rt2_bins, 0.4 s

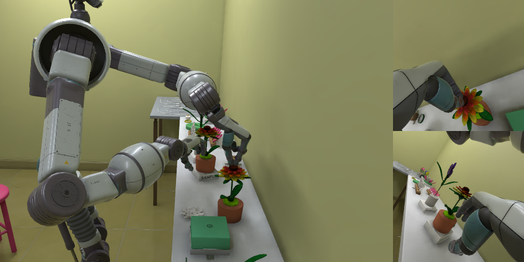R 472 -151 134, 43 34 -84, 66 52 55, 66, tips 21 15 154, 33 101 155, 9 101 155. L 528 -405 232, 0 0 -100, -99 10 0, 0, tips 21 -47 154, 25 -63 154, 9 -54 86. Camera 31 -1377 692, 32 89 -31, 95 -32 4

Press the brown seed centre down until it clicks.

0 128 128 128 128 128 128 113 128 128 128 128 128 128 128 128 128 128 128 134 128 128 128 255 128 128 128 128 128 128 128 128 128
